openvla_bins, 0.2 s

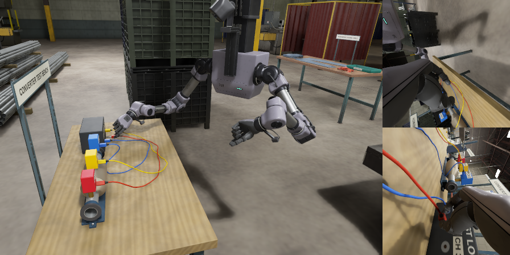R -449 45 1529, -72 69 8, 8 20 -98, 3, tips 16 33 124, 21 58 125, 5 45 62, -12 43 55, -28 40 51. L 183 67 1154, -80 59 6, 7 20 -98, 17, tips 15 -24 124, 22 -69 126, 5 -43 74, -11 -40 66, -27 -38 60. Base. Camera 708, 2 -92 -39

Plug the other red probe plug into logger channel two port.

127 128 128 128 123 126 0 128 128 128 128 128 128 128 128 128 128 128 128 128 128 128 128 128 128 128 128 128 45 128 128 128 128 128 128 128 128 128 128 128 128 128 128 128 128 128 128
